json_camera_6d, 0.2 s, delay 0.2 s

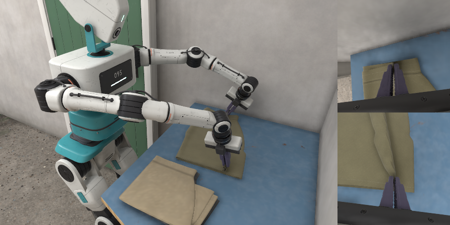R 237 207 1034, 24 68 69, 88 14 -45, 4. L 332 -4 1404, -20 49 85, 80 58 -15, 5. Base. Camera 1533, 1 -87 -50
{"right": {"position": [0.237, 0.207, 1.034], "rotation": [0.405, -0.718, 0.566, 0.882, 0.144, -0.449], "gripper": 0.004}, "left": {"position": [0.332, -0.004, 1.404], "rotation": [0.565, -0.649, 0.510, 0.801, 0.580, -0.149], "gripper": 0.005}, "base": [0.000, 0.000, 0.000]}

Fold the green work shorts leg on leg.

{"right": {"position": [0.240, 0.209, 1.033], "rotation": [0.402, -0.716, 0.571, 0.881, 0.133, -0.454], "gripper": 0.000}, "left": {"position": [0.338, -0.003, 1.401], "rotation": [0.549, -0.660, 0.513, 0.822, 0.539, -0.185], "gripper": 0.004}, "base": [0.000, 0.000, 0.000]}
